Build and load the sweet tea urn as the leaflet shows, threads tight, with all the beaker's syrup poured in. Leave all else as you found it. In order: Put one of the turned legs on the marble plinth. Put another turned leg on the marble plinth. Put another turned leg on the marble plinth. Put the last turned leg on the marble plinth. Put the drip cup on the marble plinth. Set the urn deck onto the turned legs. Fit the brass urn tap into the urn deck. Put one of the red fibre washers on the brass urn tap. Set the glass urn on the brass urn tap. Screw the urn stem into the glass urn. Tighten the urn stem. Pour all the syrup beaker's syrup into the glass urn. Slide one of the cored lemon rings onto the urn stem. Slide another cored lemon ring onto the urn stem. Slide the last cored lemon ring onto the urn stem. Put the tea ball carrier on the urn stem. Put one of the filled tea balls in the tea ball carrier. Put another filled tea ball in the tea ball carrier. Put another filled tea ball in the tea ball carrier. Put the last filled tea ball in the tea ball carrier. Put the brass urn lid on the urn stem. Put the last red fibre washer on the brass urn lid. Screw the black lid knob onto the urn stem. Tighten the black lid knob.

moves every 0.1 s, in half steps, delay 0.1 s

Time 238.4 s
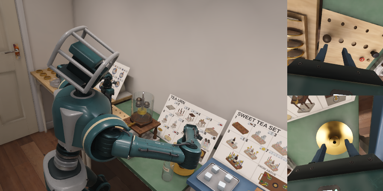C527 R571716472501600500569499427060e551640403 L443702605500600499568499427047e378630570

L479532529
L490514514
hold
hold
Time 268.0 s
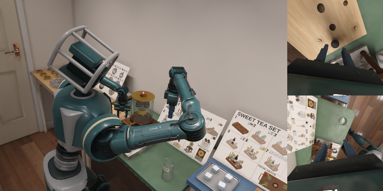C527 R542638471501600500472500404052e547603399 L476708560500600500600500495044e407628580

L500502500
hold
hold
L500520500
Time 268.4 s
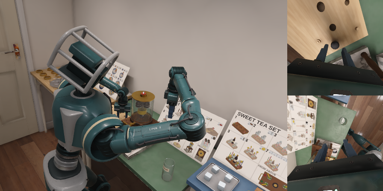C527 R542638471501600500472500404052e547603399 L476709560500600500600500497044e408628580

L500542500
L498546501
L498536501
L500520500501500497500
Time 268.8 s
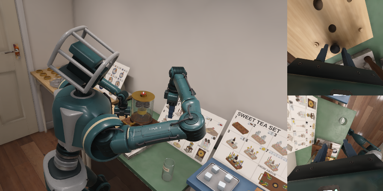C527 R542638471501600500472500404052e547603399 L476717560500600500600500497044e410631580

hold
hold
hold
L500500500500500500460
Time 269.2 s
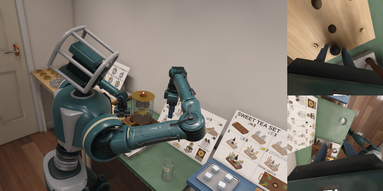C527 R542638471501600500472500404052e547603399 L476718560501600500600499497044e410632580

L500500500500500500460
L500500500500500500460
L500500500500500500466
hold
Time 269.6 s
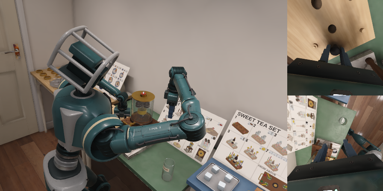C527 R542638471501600500472500404052e547603399 L476718560501600500600499497030e410632580

hold
L500492500
L500478500
L500460500
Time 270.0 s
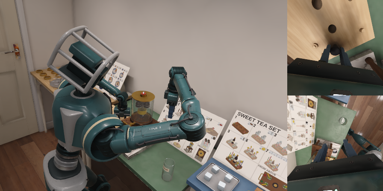C527 R542638471501600500472500404052e547603399 L476716560501600500600499497029e409631580

L500442500
Re500500500 L502422499e482472498
L501404497e484470497
L501396497e482470496
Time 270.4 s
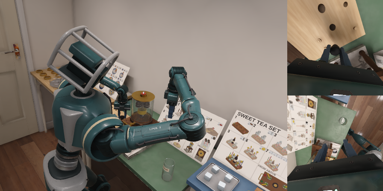C527 R542638471501600500472500404052e547602399 L476700560502600501600499496029e405626579

Re498498501 L503392497
L505392496
L507390495
L508394493499496503500
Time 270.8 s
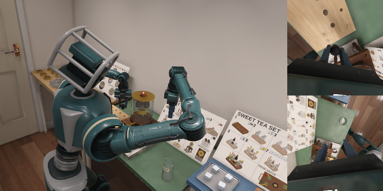C527 R542638471501600500472500404052e547602399 L477677559502600501600498496029e403619579

L509392490498492501500
L512392487500490500500
L516394486500490500500
L520396480501490502500
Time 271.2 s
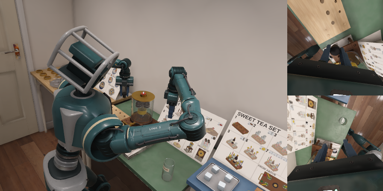C527 R542638471501600500472500404052e547602399 L479656557501600500600499502029e406614578

L525398476500490500500
L535406466500488500500e550442484
L545418454500488500500
L557442441500490500500
